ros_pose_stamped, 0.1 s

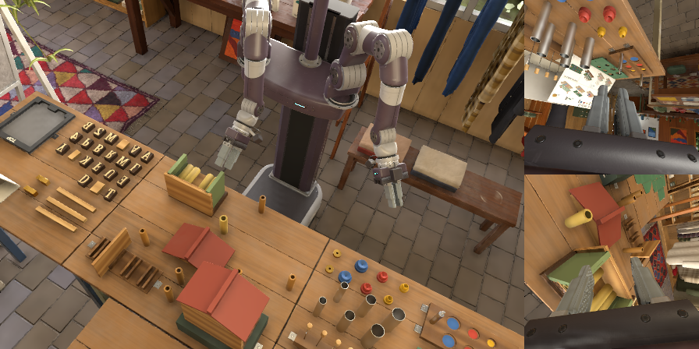R 484 -42 232, 78 -1 -62, 61 -19 77, 52. L 347 525 282, 49 58 -65, -76 65 1, 14. Base. Camera 1216 467 1352, -54 -27 -80, -51 86 6
right_pose: {position: {x: 0.4843, y: -0.0416, z: 0.2318}, orientation: {x: 0.696, y: 0.572, z: 0.332, w: 0.280}}
right_gripper: {position: 0.0521}
left_pose: {position: {x: 0.3472, y: 0.5251, z: 0.2815}, orientation: {x: -0.377, y: 0.825, z: 0.178, w: 0.381}}
left_gripper: {position: 0.0138}
base: {forward: 0.0000, left: 0.0000, turn_left: 0.000}

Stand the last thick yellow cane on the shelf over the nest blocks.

right_pose: {position: {x: 0.5051, y: -0.0151, z: 0.2225}, orientation: {x: 0.807, y: 0.423, z: 0.364, w: 0.193}}
left_pose: {position: {x: 0.3473, y: 0.5251, z: 0.2815}, orientation: {x: -0.377, y: 0.825, z: 0.178, w: 0.381}}
base: {forward: 0.0000, left: 0.0001, turn_left: 0.000}
